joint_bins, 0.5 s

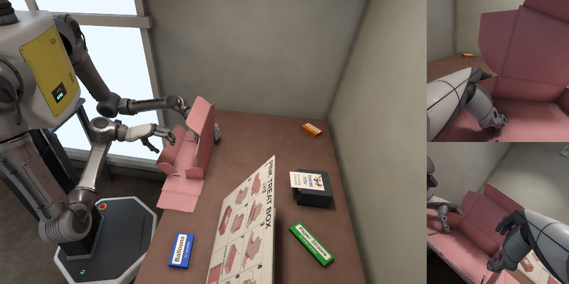R joints 12 21 -80 120 -58 -91 79, 411 -16 917, 59 -1 -80, 80 -1 59, 69, tips 12 8 134, 25 94 135, 7 93 135, -11 94 131. L joints 3 13 -10 101 56 -47 9, 581 123 806, 8 -78 -63, -98 5 -18, 69, tips 13 -15 134, 25 -101 135, 7 -99 135, -12 -95 131. Torso joints 796. Base. Camera 553 -761 1551, 5 76 -65, 100 -8 -1

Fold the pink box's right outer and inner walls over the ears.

128 128 128 128 128 128 128 171 128 128 128 128 128 128 128 128 128 128 128 128 130 128 128 126 128 128 128 197 128 128 128 128 128 128 128 128 128 128 128 128 128 128 128 128
